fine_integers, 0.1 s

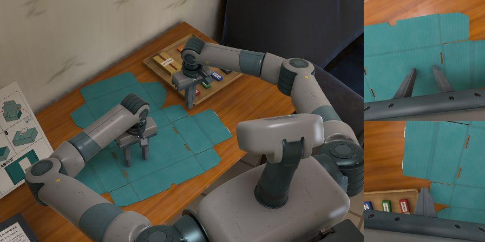R 717 -222 26, 0 0 -100, 0 100 0, 0. L 592 52 15, 0 0 -100, 0 100 0, 50. Base. Camera -323 468 1420, 54 -35 -77, -49 -87 5
71657,-22166,2621,-4,31405,-40,0,59241,5161,1483,9,31398,-20,4961,0,0,0

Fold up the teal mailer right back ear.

71731,-21553,1060,-10,31388,-57,0,59091,5207,508,-40,31463,-49,5004,3,-3,-1
